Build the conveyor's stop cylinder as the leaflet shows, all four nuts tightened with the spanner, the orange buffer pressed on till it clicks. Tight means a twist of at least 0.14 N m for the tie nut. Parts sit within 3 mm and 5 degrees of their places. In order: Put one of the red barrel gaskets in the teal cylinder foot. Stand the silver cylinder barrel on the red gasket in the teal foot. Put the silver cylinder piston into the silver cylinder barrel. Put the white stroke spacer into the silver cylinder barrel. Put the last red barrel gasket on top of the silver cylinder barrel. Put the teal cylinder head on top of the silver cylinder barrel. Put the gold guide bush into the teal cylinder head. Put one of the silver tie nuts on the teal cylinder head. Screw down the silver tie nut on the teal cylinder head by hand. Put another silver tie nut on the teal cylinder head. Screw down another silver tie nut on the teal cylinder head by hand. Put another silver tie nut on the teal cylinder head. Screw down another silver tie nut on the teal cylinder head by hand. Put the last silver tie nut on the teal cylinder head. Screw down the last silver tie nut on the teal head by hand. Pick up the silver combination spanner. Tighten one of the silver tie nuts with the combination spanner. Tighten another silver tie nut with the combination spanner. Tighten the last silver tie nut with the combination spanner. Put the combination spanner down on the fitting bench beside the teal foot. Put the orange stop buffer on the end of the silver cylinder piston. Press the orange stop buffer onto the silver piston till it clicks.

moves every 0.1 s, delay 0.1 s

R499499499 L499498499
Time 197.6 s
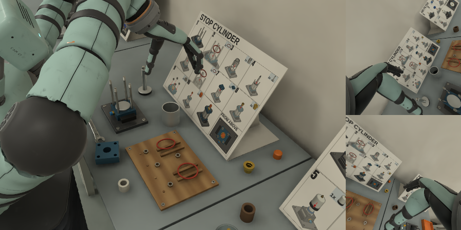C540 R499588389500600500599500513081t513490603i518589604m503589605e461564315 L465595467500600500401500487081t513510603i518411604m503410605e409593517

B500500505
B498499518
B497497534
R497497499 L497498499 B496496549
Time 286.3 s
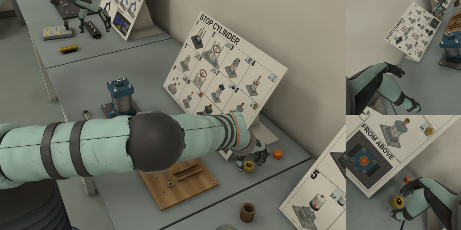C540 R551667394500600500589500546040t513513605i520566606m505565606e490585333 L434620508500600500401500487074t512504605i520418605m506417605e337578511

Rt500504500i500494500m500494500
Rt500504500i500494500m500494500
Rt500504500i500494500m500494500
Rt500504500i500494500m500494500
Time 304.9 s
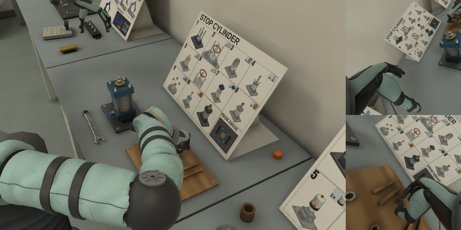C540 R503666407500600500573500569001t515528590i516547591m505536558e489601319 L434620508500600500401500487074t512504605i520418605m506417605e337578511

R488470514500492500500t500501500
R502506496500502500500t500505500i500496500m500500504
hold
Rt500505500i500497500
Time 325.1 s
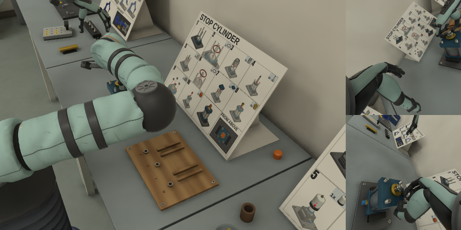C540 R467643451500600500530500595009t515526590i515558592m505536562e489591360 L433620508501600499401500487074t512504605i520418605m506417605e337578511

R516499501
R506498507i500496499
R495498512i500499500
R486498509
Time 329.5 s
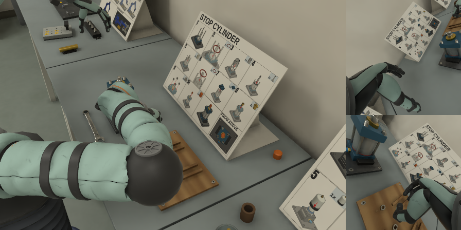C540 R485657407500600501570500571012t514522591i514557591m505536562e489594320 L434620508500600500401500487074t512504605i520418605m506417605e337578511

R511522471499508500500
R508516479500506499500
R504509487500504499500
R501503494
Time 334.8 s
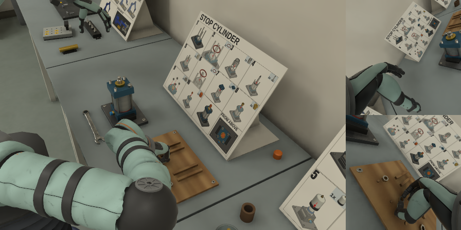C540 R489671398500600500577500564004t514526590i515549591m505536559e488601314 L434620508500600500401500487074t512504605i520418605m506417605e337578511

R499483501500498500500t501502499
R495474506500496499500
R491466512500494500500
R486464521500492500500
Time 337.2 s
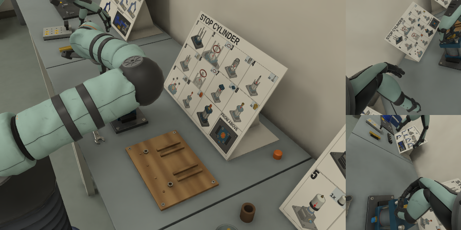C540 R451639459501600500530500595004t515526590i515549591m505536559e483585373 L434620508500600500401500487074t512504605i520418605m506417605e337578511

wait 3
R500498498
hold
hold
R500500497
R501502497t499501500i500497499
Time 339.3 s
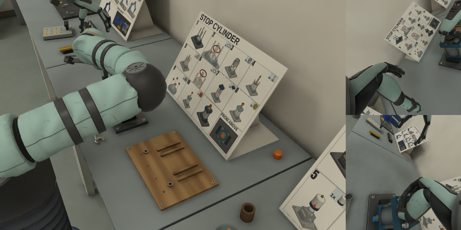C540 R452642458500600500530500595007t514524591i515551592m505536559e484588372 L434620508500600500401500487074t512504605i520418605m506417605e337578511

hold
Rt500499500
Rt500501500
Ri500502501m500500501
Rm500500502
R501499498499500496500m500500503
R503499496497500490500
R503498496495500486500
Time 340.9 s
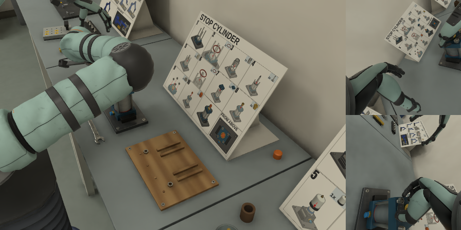C540 R450643459523597493530500595008t513524591i515553592m505536563e477581382 L434620508500600500401500487074t512504605i520418605m506417605e337578511

R498498487t502502499
R508499486
R516499491
R519499498t499500500i499498499
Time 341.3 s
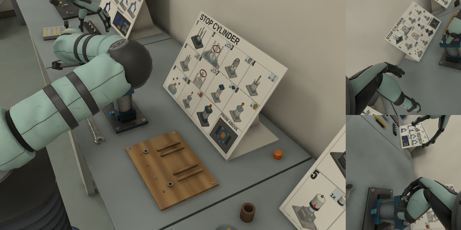C540 R450642456523597493530499595008t515526590i516556592m505536563e479581378 L433620508501600499401500487074t512504605i520418605m506417605e337578511

R513500504
R501499510
R490498511
R484498506
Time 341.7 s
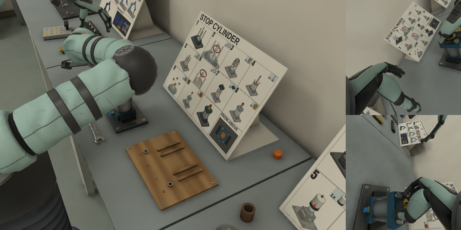C540 R454643459523597493531500595008t513524591i515554591m505536563e478582380 L434620508500600500401500487074t512504605i520418605m506417605e337578511

R482498498t502501500
R488498492t503503499
R499498487
R509499487
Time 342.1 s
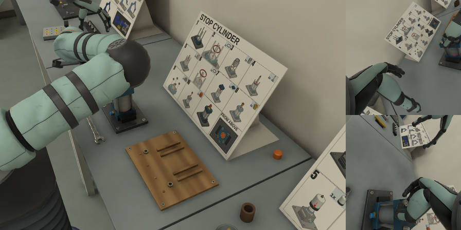C540 R449642457523597493530499595007t515525591i515554591m505536563e477580381 L434620508500600499401500487074t512504605i520418605m506417605e337578511

R516499491
R519499496
R512499504i500495499
R501498510i500498500
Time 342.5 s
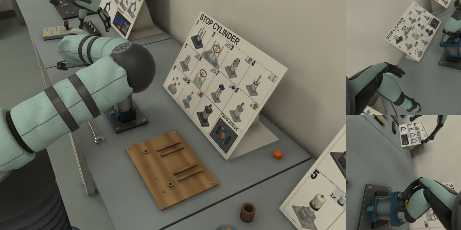C540 R455643457523597493530500595007t515526591i515554591m505536563e480582378 L434620507500600500401500487074t512504605i520418605m506417605e337579511

R489498512
R483499507t500499500
R483499498t502501499
R489498492t503503498
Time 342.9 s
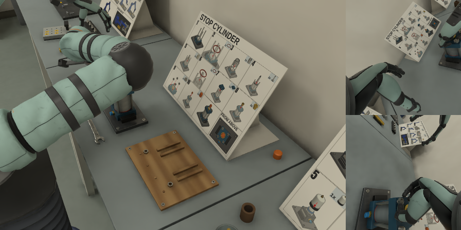C540 R451643460523597493530500595009t513523592i515553592m505536563e477581382 L434620508500600500401500487074t512504605i520418605m506417605e337578511

R499498487
R508498487t500501500
R516499491
R518500496
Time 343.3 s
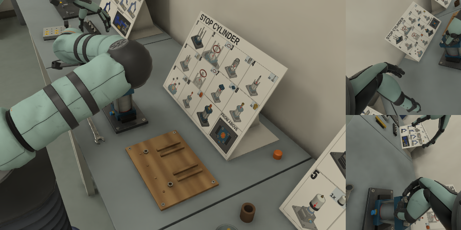C540 R452642456523597493530500595009t515525590i514557593m505536563e479581378 L433620508501600499401500487074t512504605i520418605m506417605e337578511

R511499504
R501498510
R490498512
R484498506
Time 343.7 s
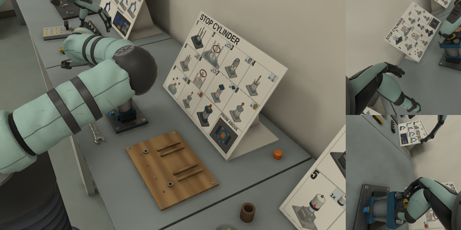C540 R454643459523597493530500595007t514525591i515553592m505536563e478582380 L434620508500600500401500487074t512504605i520418605m506417605e337578511

R482498498
R488498492t504503499
R499499487
R509499487
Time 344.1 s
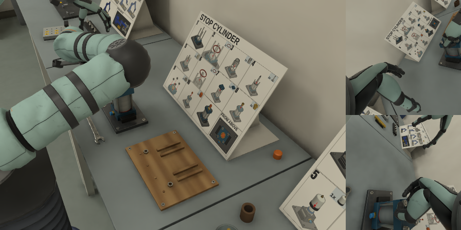C540 R449642458523597493530500595007t515525591i515553592m505536563e477580381 L434620508500600499401500487074t512504605i520418605m506417605e337578511

R516499491t499500500
R519499496
R512499504t499500500
R501498510
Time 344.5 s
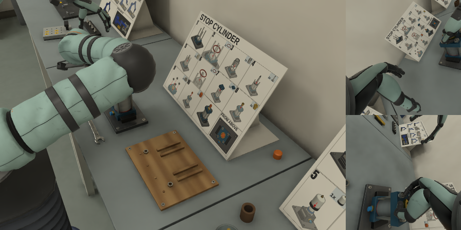C540 R455642456523597493530500595007t514526591i515554592m505536563e480582378 L434620508500600500401500487074t512504605i520418605m506417605e337579511

R489498512
R483499506
R483499498t502501499
R489498492t504504498
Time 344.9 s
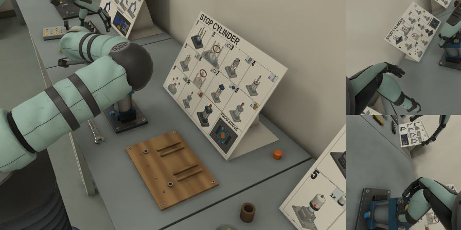C540 R451643460523597493530500595009t512523592i515553592m505536563e477581382 L434620508500600500401500487074t512504605i520418605m506417605e337578511

R499498486t502502499
R508498486
R516499491
R519500497
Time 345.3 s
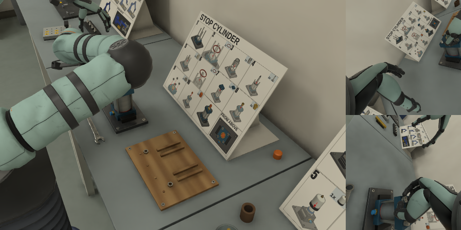C540 R451642456523597493530500595009t515526590i514558593m505536563e479581378 L433620509501600499401500487074t512504605i520418605m506417605e337578511

R512499504
R501498510
R489498512
R483498506
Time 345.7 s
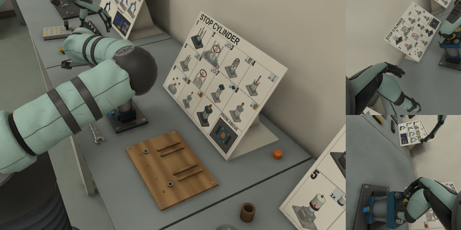C540 R454642459523597493531500595008t513524591i515553592m505536563e478582381 L434620508500600500401500487074t512504605i520418605m506417605e337578511

R483498498
R489499492
R499499487
R509498487
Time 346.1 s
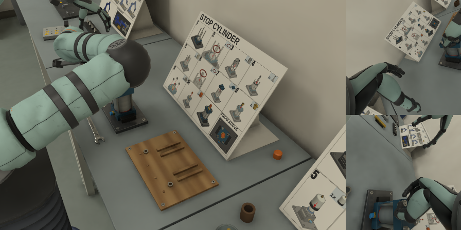C540 R449642457523597493530499595007t515526590i515554592m505536563e477580381 L434620508500600499401500487074t512504605i520418605m506417605e337578511

R516499491
R517499493
R508499495
hold
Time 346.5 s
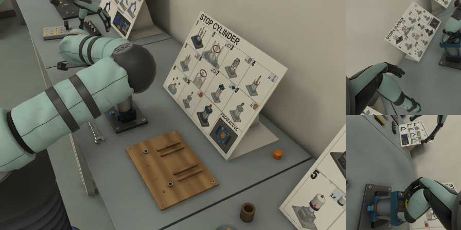C540 R455642455523597493530500595007t515526590i515554592m505536563e480581377 L434620508500600500401500487074t512504605i520418605m506417605e337579511

hold
hold
hold
R502498504
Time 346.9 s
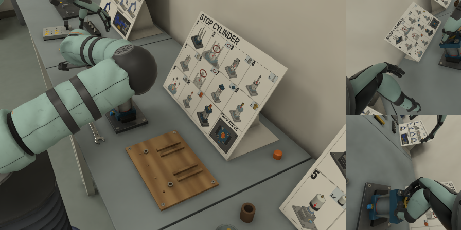C540 R454643455523597493530500595006t515526590i515553592m505536563e480581377 L434620508500600500401500487074t512504605i520418605m506417605e337578511

R502498510
R495499511
R487499509
R484498502
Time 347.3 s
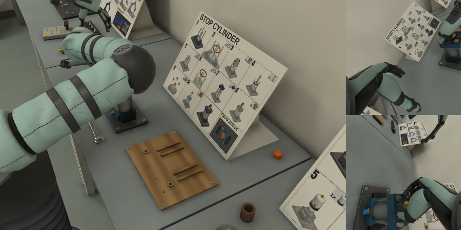C540 R453643460523597493531500595009t512523591i515553592m505536563e478582381 L434620508500600500401500487074t512504605i520418605m506417605e337578511

R484498495
R493498489
R504498486
R512499489
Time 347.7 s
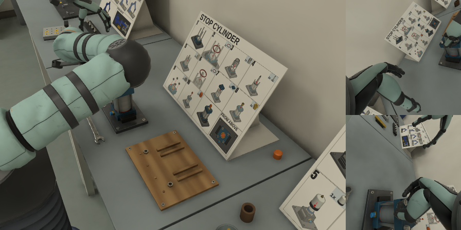C540 R449642457523597493530500595007t515525590i515554592m505536563e478580380 L433620508500600499401500487074t512504605i520418605m506417605e337578511

R519499493
R517499500
R507499508
R494498511
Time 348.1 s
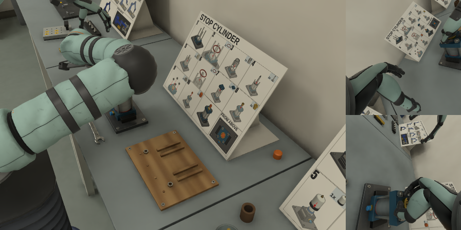C540 R456643457523597493530500595007t515526590i515553592m505536563e479582378 L434620507500600500401500487074t512504605i520418605m506417605e337579511

R485498510
R483498502
R484498495
R494499489
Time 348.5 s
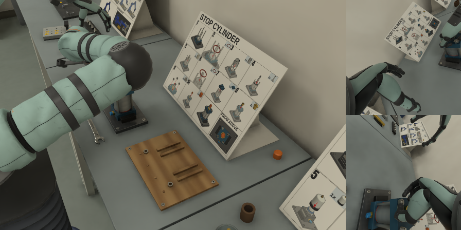C540 R450642459523597493530500595008t514524591i515553592m505536563e477581382 L434620508500600500401500487074t512504605i520418605m506417605e337578511

R504499486
R513499489
R519499493
R516499500
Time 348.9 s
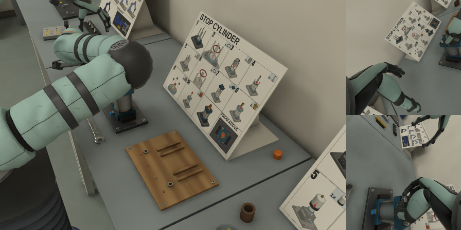C540 R452642456523597493530500595008t515526590i514557593m505536563e480581378 L433620508501600499401500487074t512504605i520418605m506417605e337579511

R507498508
R494498511
R485499510
R483499502
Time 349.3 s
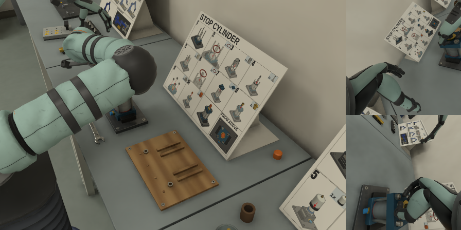C540 R454642459523597493531500595008t513524591i515553592m505536563e478582381 L434620508500600500401500487074t512504605i520418605m506417605e337578511

R484499495
R494499489
R504498486
R512498489
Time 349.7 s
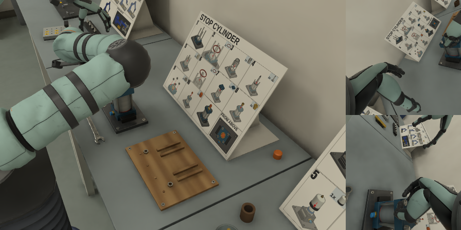C540 R449643457523597493530500595007t515525590i515554592m505536563e478581380 L434620508500600499401500487074t512504605i520418605m506417605e337578511

R519499493i500498499
R516499500
R507498508i501496499
R494498512i500499500
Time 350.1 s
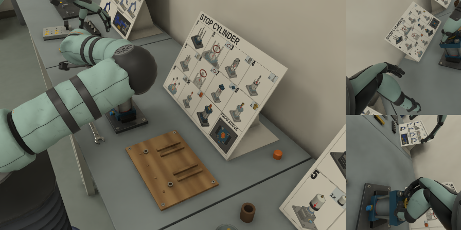C540 R455643457523597493530500595007t515526590i515554591m505536563e479582378 L434620507500600500401500487074t512504605i520418605m506417605e337578511

R485499510
R483499501
R484499494
R494499490
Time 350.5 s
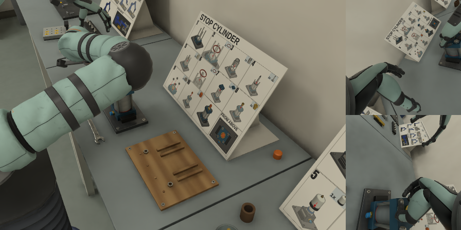C540 R449643459523597493530500595007t514525591i515553592m505536563e477581382 L434620508500600500401500487074t512504605i520418605m506417605e337578511

R504498487
R512498489
R519499493
R516499500
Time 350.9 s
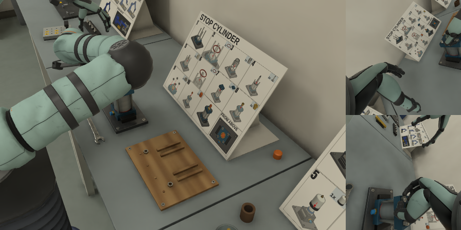C540 R453642456523597493530500595008t515526590i514556592m505536563e480581378 L433620508500600499401500487074t512504605i520418605m506417605e337579511

R507499508i500497499
R494498511i500499500
R485498510
R483498502
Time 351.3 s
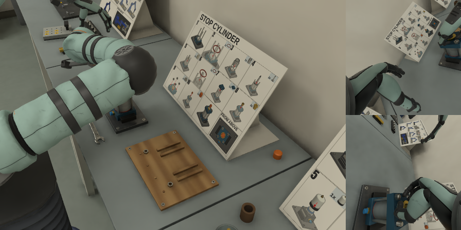C540 R453642460523597493531500595009t511523592i515553592m505536563e478582381 L434620508500600500401500487074t512504605i520418605m506417605e337578511

R484499494
R494499489
R504499486
R512499489
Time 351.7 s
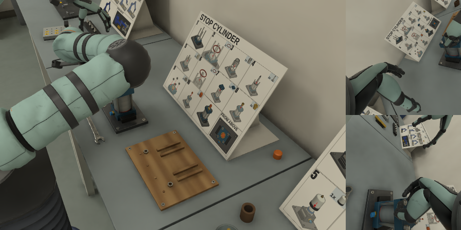C540 R449642457523597493530499595008t515526590i515556592m505536563e478581380 L433620508500600499401500487074t512504605i520418605m506417605e337578511

R519499494
R517499500
R507499507i500497499
R494499511i500499499
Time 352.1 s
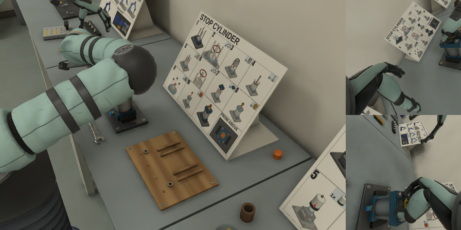C540 R455642457523597493530500595007t515526590i515554592m505536563e480582378 L434620507500600500401500487074t512504605i520418605m506417605e337579511

R485498510
R483498502
R484499495
R494499489
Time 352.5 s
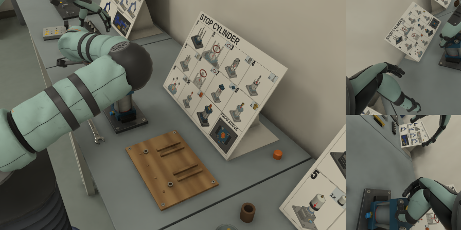C540 R450642459523597493530500595007t514525591i515553591m505536563e477581382 L434620508500600500401500487074t512504605i520418605m506417605e337578511

R504498486
R513498489
R519499493
R515500493
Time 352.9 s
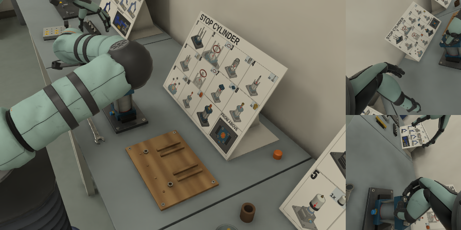C540 R452642456523597493530500595008t515526590i515556592m505536563e480581378 L433620509501600499401501487074t512504605i520418605m506417605e337579511

Ri500497500
Ri500499500
hold
hold
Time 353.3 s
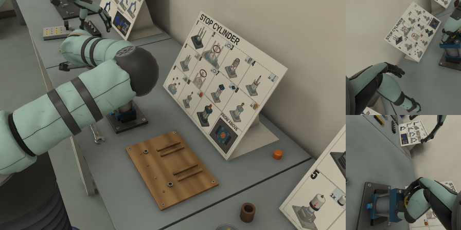C540 R454643455523597493530500595006t515526590i515553592m505536563e480581377 L434620508500600500401500487074t512504605i520418605m506417605e337578511

Rt500499500
R501495498t499496500i499504500
R500489499
R500480497500498501500
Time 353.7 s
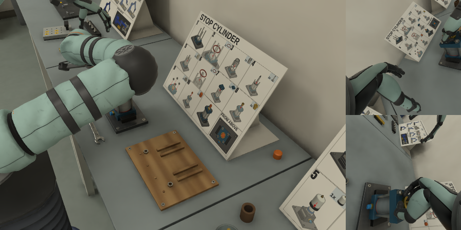C540 R455641455523597493530500595009t515524590i514555592m505536563e480580377 L434620508500600500401500487074t512504605i520418605m506417605e337578511

R502469494500495502500i500501500
R508471484501491503500
R517484469501488504500
R523500459500488505500
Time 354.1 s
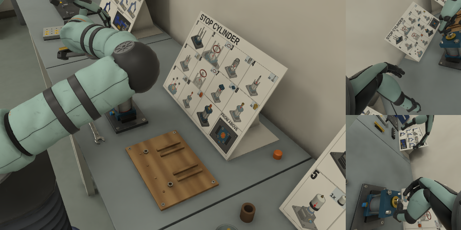C540 R457631450520598496520500598012t514522590i514557592m505536563e485578363 L434620508501600499401500487074t512504605i520418605m506417605e337578511

R525514457500490504500
R524521459500491504500
R523523459499491503500
R522523459499491503500
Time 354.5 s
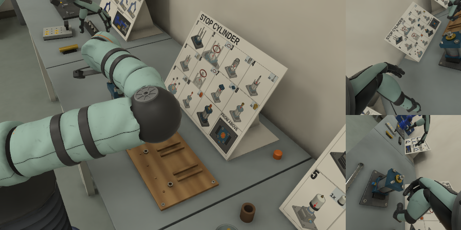C540 R468637432515599499505500600012t514522590i514557592m505536563e491588339 L434620508500600500401500487074t512504605i520418605m506417605e337578511

R523523459499491504500
R524523459499492504500
R523522459499492503500
R523521459500491503500
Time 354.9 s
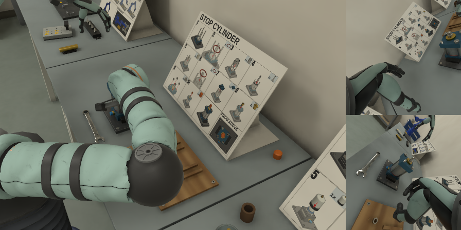C540 R479649412509600501490500599012t514522590i514557592m505536563e488595317 L434620508500600500401500487074t512504605i520418605m506417605e337578511

R523521460500491503500
R523521460499491503500
R524520459499491503500
R523518460499491503500
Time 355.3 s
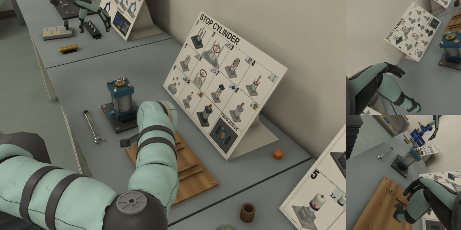C540 R488658397504600501478500598012t514522590i514557592m505536563e482599302 L434620508500600500401500487074t512504605i520418605m506417605e337578511

R521516463499492502500
R516512471499493502500e494502490
R510507481499495501500
R506503489
